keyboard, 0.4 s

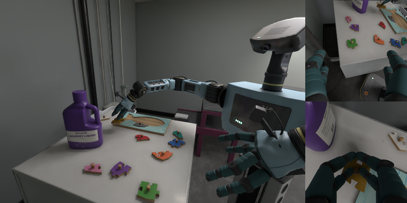R -211 366 785, -65 76 -10, -15 -1 99, 0, tips 19 -6 130, 19 7 130, -19 13 132, -19 -13 132. L 167 232 266, -62 64 46, 53 -10 84, 112, tips 19 66 131, 19 -66 131, -19 -66 131, -19 66 131. Base. Camera 464, 1 33 95, 100 -2 0

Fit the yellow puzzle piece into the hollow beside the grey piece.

R> d27 w17 e16
